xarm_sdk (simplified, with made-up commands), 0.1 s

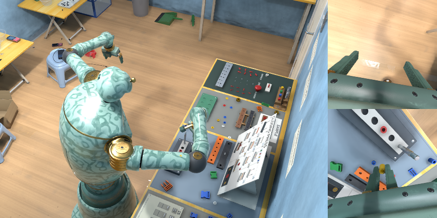R 523 -104 99, 1 0 -100, -18 98 0, 15. L 290 734 98, 17 19 -97, 73 -68 0, 110. Base. Camera -25 -1032 1479, 25 64 -73, 93 -35 1
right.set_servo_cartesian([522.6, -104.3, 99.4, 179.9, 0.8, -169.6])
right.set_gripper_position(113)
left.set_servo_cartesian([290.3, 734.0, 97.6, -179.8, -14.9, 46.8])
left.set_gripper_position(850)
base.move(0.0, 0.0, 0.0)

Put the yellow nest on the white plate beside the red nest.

right.set_servo_cartesian([480.6, -119.8, 96.0, 180.4, 0.6, -167.1])
right.set_gripper_position(0)
left.set_servo_cartesian([290.1, 734.0, 97.7, -179.8, -14.9, 46.8])
base.move(0.0, 0.1, 0.0)
